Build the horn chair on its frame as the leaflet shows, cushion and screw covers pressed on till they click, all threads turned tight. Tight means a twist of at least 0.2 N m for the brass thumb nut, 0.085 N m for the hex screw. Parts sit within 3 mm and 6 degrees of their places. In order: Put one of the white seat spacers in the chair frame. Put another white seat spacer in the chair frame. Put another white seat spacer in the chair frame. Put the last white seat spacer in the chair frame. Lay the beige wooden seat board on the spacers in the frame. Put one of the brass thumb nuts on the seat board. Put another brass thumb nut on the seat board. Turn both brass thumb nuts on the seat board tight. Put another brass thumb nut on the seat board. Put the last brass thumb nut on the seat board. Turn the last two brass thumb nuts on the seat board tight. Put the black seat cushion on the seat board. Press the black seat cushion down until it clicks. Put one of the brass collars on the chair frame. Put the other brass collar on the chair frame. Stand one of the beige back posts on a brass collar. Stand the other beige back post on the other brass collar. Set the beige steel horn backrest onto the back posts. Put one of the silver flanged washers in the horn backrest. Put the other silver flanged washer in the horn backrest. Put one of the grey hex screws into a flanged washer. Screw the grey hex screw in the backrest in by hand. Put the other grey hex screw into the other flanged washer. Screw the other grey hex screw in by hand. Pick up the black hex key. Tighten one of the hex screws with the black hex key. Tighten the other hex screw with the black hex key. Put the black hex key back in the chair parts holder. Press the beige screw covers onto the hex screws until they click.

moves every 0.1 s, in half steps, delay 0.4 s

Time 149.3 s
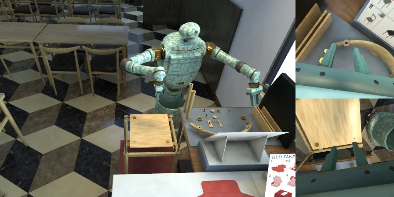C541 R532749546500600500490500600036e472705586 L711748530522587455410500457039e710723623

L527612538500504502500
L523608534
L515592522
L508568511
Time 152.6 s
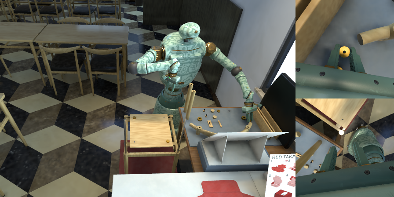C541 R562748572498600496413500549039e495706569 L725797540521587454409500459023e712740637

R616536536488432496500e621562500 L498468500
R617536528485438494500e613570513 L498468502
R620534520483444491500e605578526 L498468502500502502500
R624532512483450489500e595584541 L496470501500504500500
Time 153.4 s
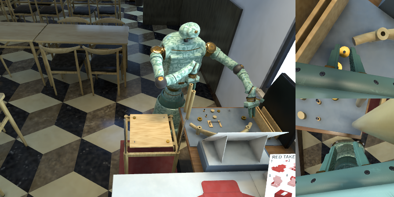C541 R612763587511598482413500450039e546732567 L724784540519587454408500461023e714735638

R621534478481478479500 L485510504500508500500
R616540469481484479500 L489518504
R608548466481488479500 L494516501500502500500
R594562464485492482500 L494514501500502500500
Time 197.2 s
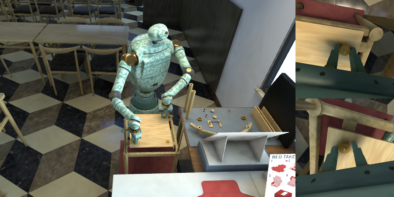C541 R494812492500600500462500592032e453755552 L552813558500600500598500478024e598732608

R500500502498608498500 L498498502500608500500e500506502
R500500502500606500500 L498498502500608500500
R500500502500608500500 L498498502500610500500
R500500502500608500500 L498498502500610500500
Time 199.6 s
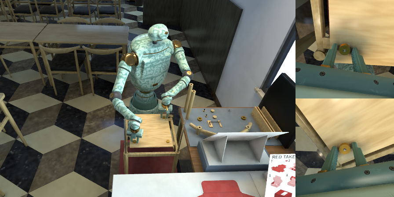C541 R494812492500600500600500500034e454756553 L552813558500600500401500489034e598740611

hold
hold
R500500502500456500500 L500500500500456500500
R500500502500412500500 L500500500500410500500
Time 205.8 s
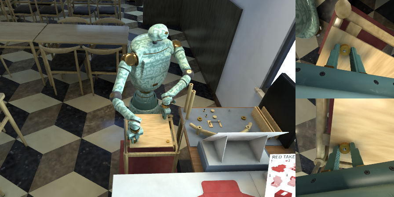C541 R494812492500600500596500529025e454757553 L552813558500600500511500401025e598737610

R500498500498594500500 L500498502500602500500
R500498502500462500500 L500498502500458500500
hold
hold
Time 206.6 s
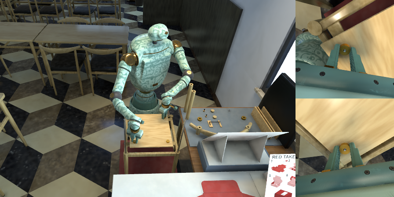C541 R494812492500600500593500464024e454757553 L552813558500600500442500418023e598739611

L500500500500586500500
L500498502500468500500
hold
hold
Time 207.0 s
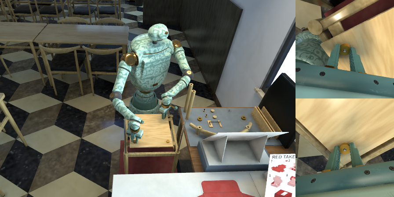C541 R494812492500600500593500464023e454757553 L552813558500600500429500429023e598739611

hold
hold
R500498500500524500500 L500498500500524500500
R500498500500546500500 L500498500500546500500
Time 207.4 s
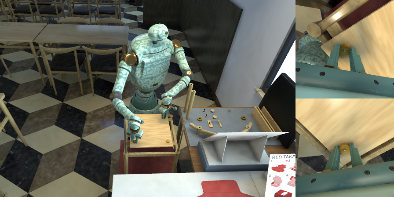C541 R494812492500600500593500464023e454757553 L552813558500600500434500425023e598739611

R500498500500558500500 L500498500500558500500
R500498502498560500500 L500498502500560500500
R500498502498558500500 L500500502500558500500
R500498502500552500500 L500500502500554500500
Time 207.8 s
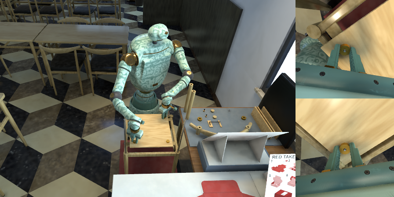C541 R494812492500600501587500450024e454757553 L552813558500600500423500436024e598740611

R498500502500532500500 L500500502500534500500
R498500502500512500500
hold
hold
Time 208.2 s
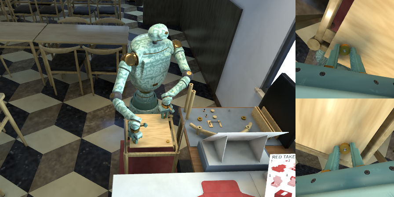C541 R494812492500600500559500419025e455757553 L552813558500600500404500473025e598741612

R498500502500498500512 L500500502500500500512
hold
L500498500
hold
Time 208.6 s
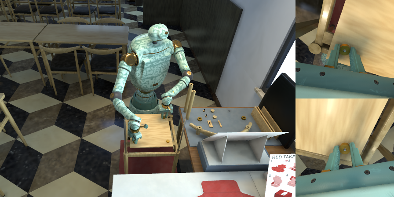C541 R494812492500600500554500416024e454757553 L552813558500600500402500478024e598741612

R502494500 L500492500
R500476500 L499468504e513476494
R498456502500498500500 L504440511500498500540
R493440505500486500500 L522430540500496500540
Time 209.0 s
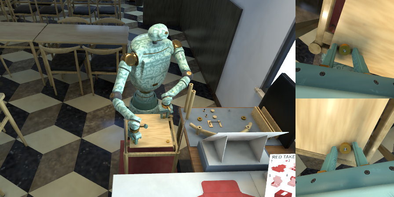C541 R494812492500600500555500416036e454757553 L552813558500600500402500478036e598741612

R486434510500474500500 L538434572500494500535
R478438515500462500500 L551446593500490500500
R467446519502454500500 L556456599502490500500
R454450525502452500500 L555466603502492500500
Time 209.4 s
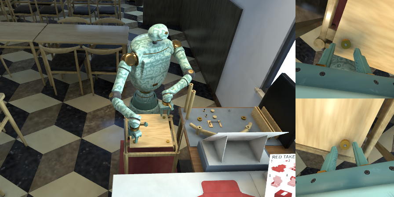C541 R493804493500600500558500419036e452755552 L554803562500600500403500477075e605734612

R445448530502452500500 L557470606502494498500
R438450535502460500500e434468520 L557474606502494498500
R436454535502470500500 L555476603504494501500
R449466529500480500500 L544482585504496501500
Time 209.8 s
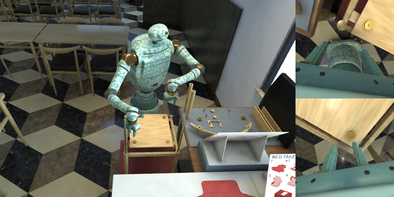C541 R486792497500600500581500441036e441749553 L566793582500600499404499471080e626727622

R463476521500488500500 L533486562
R480488511 L517494533
L506498513
R500498500502500500500
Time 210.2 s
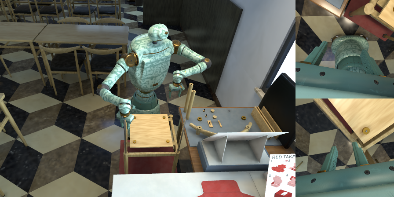C541 R474783504500600499592500461036e428742558 L577788602500600499406499467080e640722638

hold
hold
R498500502
B502504498
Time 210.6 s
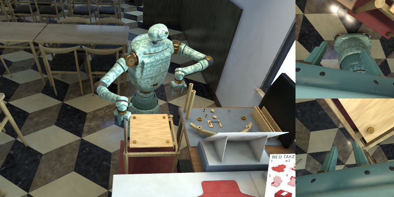C541 R472781505500600500593500464036e425739559 L579787607500600500406500467080e642721641

B505510493
B508518488
B511525484
B515532479
B518538474
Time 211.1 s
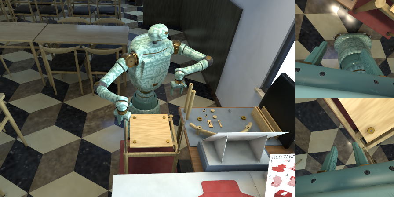C541 R472781505500600500593500463036e426739560 L580787606500600500405500468080e644721640

B521544471
B524549468
B526553465
B527556463
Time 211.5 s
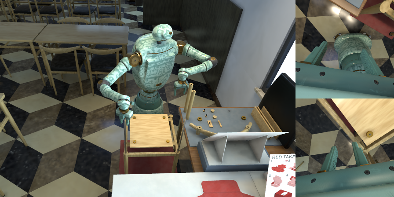C541 R476781510500600500591500458036e434739568 L590787605500600500404500473080e657721634

B528558461
B530560460
B530560460
B529560460
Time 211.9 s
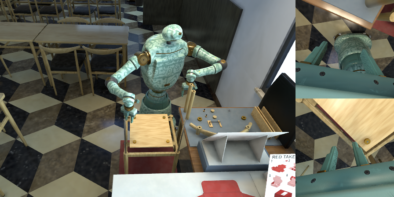C541 R485781517500600500586500449036e450739579 L608787600500600500402500483080e678721623

B528558462
B528556462
B526553465
B523549468
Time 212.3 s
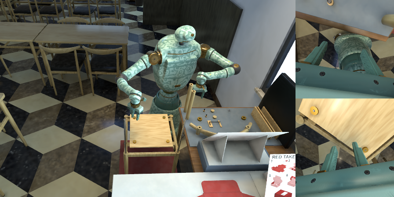C541 R496781524500600500579500439036e469739590 L628787592500600500400500495080e700721606

B521544471
B518538475
B515531479
B512525483
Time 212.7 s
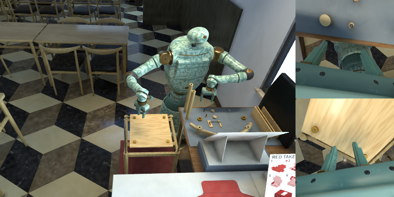C541 R507781530500600500572500431036e487739599 L646787583500600500400500506080e719721589

B508518488
B504510494
hold
hold
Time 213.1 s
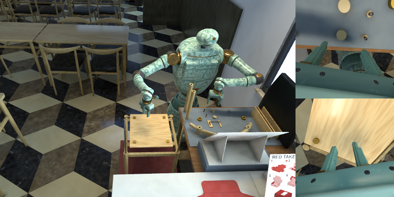C541 R515781533500600500567500426036e498739603 L657787576500600500401500513080e729721578

hold
hold
hold
R500494500e494480501 L500494502
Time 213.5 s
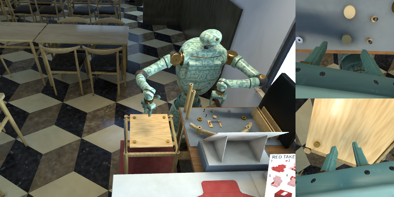C541 R516781534500600500566500425036e500739603 L659787574500600500401500514080e731721576

R500482500e487450504 L500482502e499476504
R500468502498500500500e487434504 L500470500e497458508
R500458502e491432505 L500460502e497448510
R500450502e495434503 L500452502e498442512
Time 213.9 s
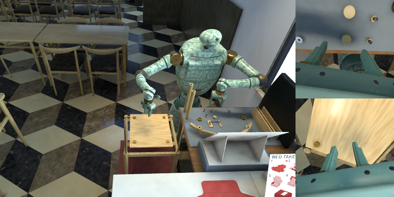C541 R517781534500600500566500425036e499738603 L659787574500600500401500514080e731720576

R500442502e498436502 L500444500498500500500e498436512
R500448502e500444502 L500448502e498442512
R500456500e502454500 L500456502e498452512
R502460500e502456500 L500460500e498454512
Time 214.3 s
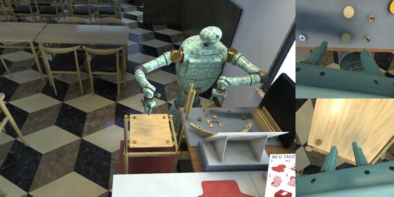C541 R516774534500600500566500425036e497723604 L659779574500600500401500514080e730709578

R500458500e502456502 L500458500e498454512
R500456500e502456500 L500456502e498454512
R500460502e504460501 L500460502e498456512
R500458500e504456503 L500460500e498454512
